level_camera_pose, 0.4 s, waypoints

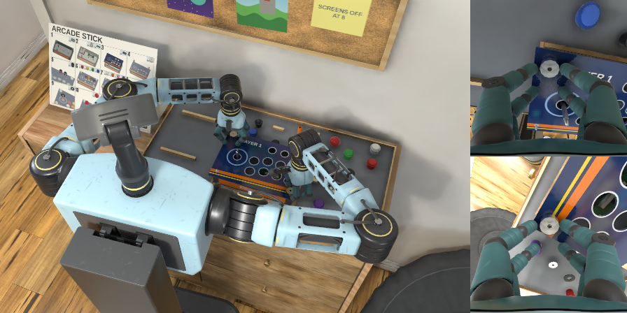R 167 1138 714, 0 100 0, -22 0 98, 28, tips 18 -22 131, 19 22 132, -19 21 131, -19 -22 131. L -27 1138 914, 0 100 0, 98 0 -17, 27, tips 19 22 131, 19 -22 131, -19 -22 131, -19 22 131. Base. Camera 1227, -1 81 59, 100 1 0
R542785428500600500478500598028t500500500i500500500m500500500r500500500 L493784479500600500598500483027t500500500i500500500m500500500r500500500 B500500500

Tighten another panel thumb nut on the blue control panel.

R538785432500600500402500520029 L498784481500600500557500582027i500499500
